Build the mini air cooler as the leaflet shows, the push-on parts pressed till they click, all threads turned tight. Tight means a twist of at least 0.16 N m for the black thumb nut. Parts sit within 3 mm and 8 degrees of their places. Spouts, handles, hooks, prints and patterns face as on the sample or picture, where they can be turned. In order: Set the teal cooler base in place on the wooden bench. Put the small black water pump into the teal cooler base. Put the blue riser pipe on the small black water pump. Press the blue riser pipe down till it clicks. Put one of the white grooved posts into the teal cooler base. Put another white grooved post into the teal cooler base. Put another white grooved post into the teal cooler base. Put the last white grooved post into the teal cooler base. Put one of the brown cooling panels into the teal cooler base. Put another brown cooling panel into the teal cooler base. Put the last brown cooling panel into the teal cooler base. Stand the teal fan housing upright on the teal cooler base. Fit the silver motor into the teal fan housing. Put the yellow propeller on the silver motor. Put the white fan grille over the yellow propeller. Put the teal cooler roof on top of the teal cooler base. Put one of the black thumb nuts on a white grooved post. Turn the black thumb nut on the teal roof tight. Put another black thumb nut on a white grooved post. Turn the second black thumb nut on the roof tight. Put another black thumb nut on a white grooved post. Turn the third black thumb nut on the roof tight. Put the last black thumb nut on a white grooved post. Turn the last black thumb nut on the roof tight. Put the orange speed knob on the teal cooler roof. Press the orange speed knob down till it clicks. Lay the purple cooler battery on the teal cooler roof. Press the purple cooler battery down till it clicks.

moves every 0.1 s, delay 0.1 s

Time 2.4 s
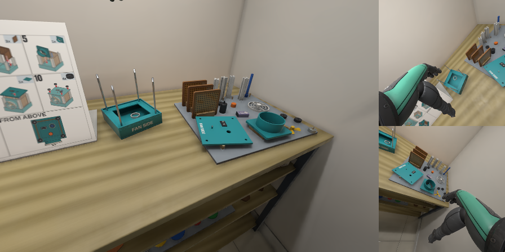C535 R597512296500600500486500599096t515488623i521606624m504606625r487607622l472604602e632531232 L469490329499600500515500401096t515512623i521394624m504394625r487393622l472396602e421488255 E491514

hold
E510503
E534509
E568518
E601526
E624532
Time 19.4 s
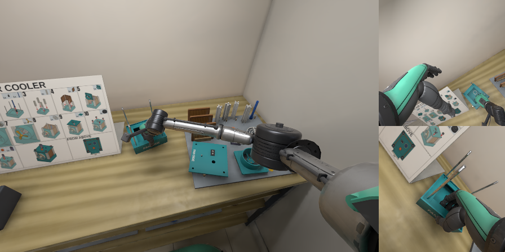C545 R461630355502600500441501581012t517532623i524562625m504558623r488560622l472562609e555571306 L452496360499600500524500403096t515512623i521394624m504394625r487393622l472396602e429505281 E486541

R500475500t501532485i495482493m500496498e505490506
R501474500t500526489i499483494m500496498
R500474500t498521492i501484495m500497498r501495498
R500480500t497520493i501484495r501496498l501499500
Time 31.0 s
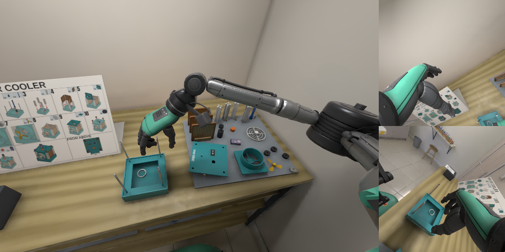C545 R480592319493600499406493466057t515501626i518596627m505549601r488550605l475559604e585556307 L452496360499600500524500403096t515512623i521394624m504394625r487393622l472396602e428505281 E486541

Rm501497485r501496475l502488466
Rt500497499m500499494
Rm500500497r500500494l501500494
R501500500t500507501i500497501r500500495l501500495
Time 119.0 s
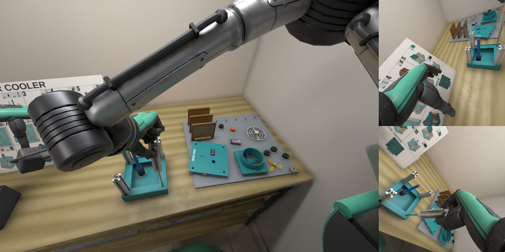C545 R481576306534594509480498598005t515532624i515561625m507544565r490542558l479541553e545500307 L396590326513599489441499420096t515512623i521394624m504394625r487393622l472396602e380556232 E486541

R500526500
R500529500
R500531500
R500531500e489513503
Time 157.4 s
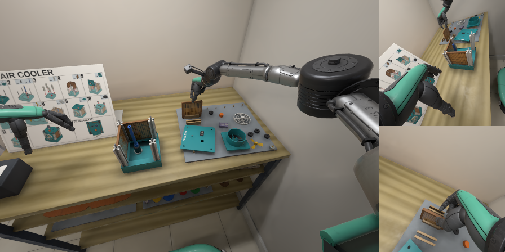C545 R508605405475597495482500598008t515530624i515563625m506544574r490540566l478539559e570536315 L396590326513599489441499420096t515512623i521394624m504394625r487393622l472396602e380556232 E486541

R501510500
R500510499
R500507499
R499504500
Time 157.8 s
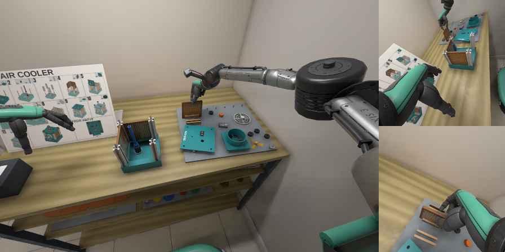C545 R508609405476597495483501599008t515530624i515563625m506544574r490540566l478539559e569538315 L396590326513599489441499420096t515512623i521394624m504394625r487393622l472396602e380556232 E486541

hold
hold
hold
Rt500504500i500496500
hold
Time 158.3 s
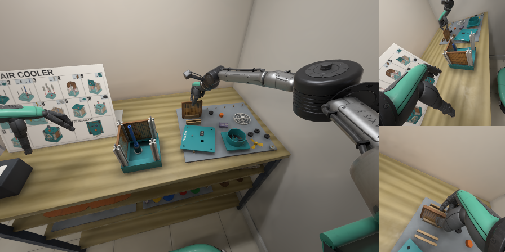C545 R508610405476597495483500599008t515530624i515563625m506544574r490540566l478539559e568539315 L396590326513599489441499420096t515512623i521394624m504394625r487393622l472396602e380556232 E486541

Rt500504500i500496500
Rt500504500i500496500
Ri500496500
Rt500504500i500495500
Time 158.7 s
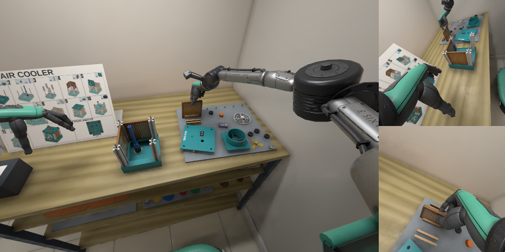C545 R508610405476597495483500599001t515535624i516558625m506544574r490540566l478539559e568539315 L396590326513599489441499420096t515512623i521394624m504394625r487393622l472396602e380556232 E486541

Rt500502500
Rt501504498i501495498m500500499
Rt501510496i502491496m500500497r500500497l501501498
Rt501514495i502487495
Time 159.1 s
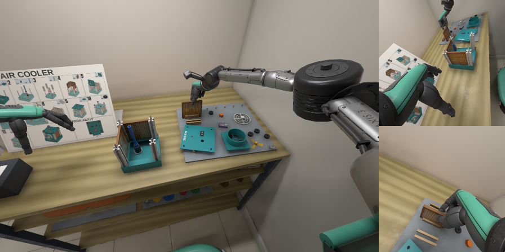C545 R508610405476597495483500599000t515536624i516556626m506544574r490540566l478539559e568539315 L396590326513599489441499420096t515512623i521394624m504394625r487393622l472396602e380556232 E486541

R500496500i502488495m500500497r500500497l501501497
R500490499m500500497r500500497
R501485500m500500497l500500498
R500484500m500500497r500500497l500500498
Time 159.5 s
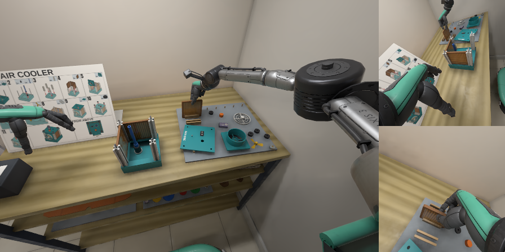C545 R508609405476597495483500599000t515537624i516555625m506544570r490540562l479540556e569538315 L396590326513599489441499420096t515512623i521394624m504394625r487393622l472396602e380556231 E486541

R500487499
Rt502513496m500500497r500501497l500501498
hold
Rm500500497r500501498l500501498
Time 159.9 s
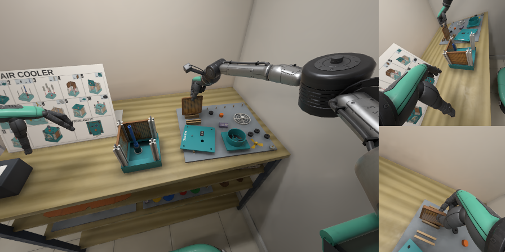C545 R508604405476597496483500599000t515538624i516555625m506544567r490541559l478540554e570536315 L396590326513599489441499420096t515512623i521394624m504394625r487393622l472396602e380556232 E486541

hold
R500499499m500501497r500501498l500501498
R499497495e503493499
R498494489e508488498
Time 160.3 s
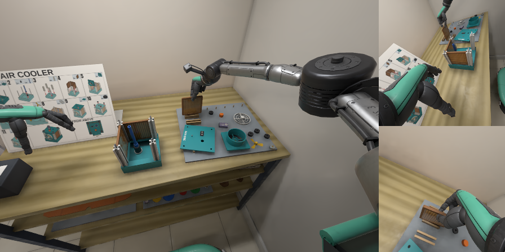C545 R508604405476597495483500599000t515538624i516555625m506545563r490542556l478542551e570536315 L396590326513599489441499420096t515512623i521394624m504394625r487393622l472396602e380556232 E486541

R495489478e516480495
R493485466
R491480456
R489477449
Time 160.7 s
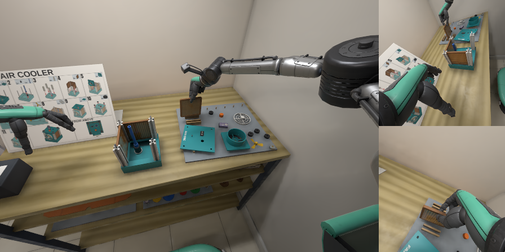C545 R506600395476597496483500599000t515538624i516555625m506545563r490542556l478542551e576529313 L396590326513599489441499420096t515512623i521394624m504394625r487393622l472396602e380556232 E486541

R488476446
R488477446500500500500e521480487
R487477447e517482488
R485477448e511483490
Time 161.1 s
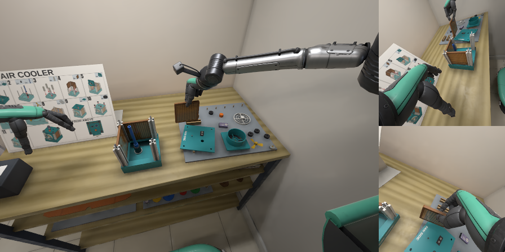C545 R501591374475597497483499599000t515538624i516555625m506545563r490542556l478542551e586520309 L396590326513599489441499420096t515512623i521394624m504394625r487393622l472396602e380556232 E486541

R480476452e504483493
R474476456
R466476461
R460477464
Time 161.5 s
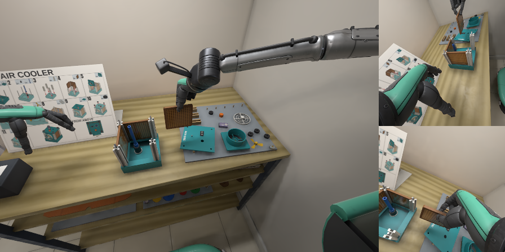C545 R493581356475597497484499599000t515538624i516555625m506545563r490542556l478542551e588513306 L396590326513599489441499420096t515512623i521394624m504394625r487393622l472396602e380556232 E486541

R456476467500499500500e468482506
R455477468e464481505
R455477469e462483504
R457478469e461485502
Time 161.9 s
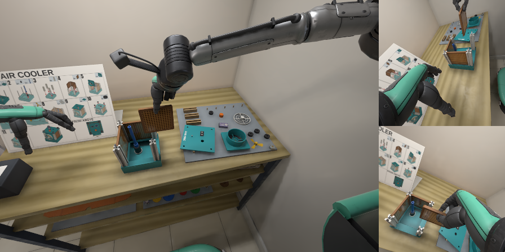C545 R475572342475597497483499599000t515538624i516555625m506545563r490542556l478542551e577506308 L396590326513599489441499420096t515512623i521394624m504394625r487393622l472396602e380556232 E486541

R461486472
R467496476
R477509483
R486518490
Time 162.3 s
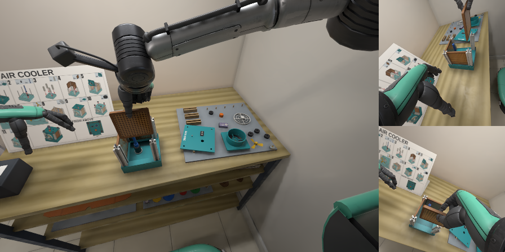C545 R462568333475597497483499599000t515538624i516555625m506545563r490542556l478542551e562502309 L396590326513599489441499420096t515512623i521394624m504394625r487393622l472396602e380556232 E486541

R494521496
R498516499e494504502
R501509500
hold
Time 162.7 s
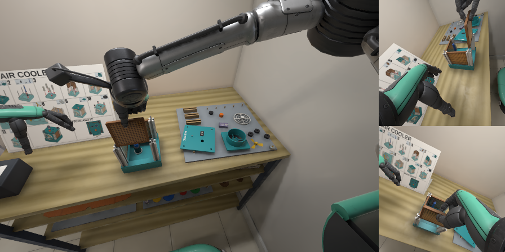C545 R458575330475597497483499599000t515538624i516555625m506545563r490542556l478542551e557504310 L396590326513599489441499420096t515512623i521394624m504394625r487393622l472396602e380556231 E486541

hold
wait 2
R500500500
R500501500501500500500
R500502501
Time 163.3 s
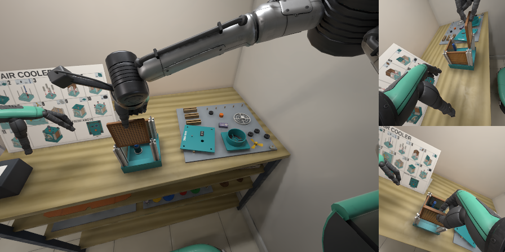C545 R458576330475597497483499598000t515538624i516555625m506545563r490542556l478542551e557504310 L396590326513599489441499420096t515512623i521394624m504394625r487393622l472396602e380556232 E486541

R500504501
R500504501500501500500
R500504500
R500503500
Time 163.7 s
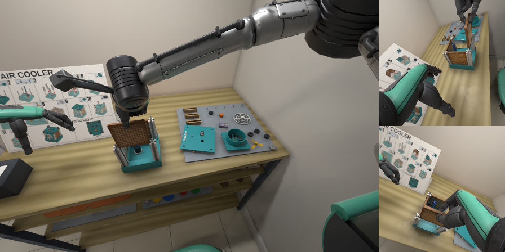C545 R458577330475597497483498599000t515538624i516555625m506545563r490542556l478542551e556505310 L396590326513599489441499420096t515512623i521394624m504394625r487393622l472396602e380556232 E486541

hold
hold
hold
R501502499
R501506499
